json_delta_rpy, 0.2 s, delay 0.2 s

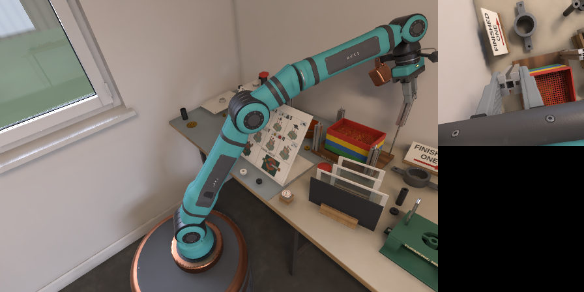R 870 -354 285, 3 -34 -94, -100 -8 0, 24. Base. Camera -32 -697 754, 33 73 -60, 85 -51 -15

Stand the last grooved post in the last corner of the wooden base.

{"arm": {"position": {"x": 0.0, "y": -0.3, "z": -0.8}, "grip": 0.16}}
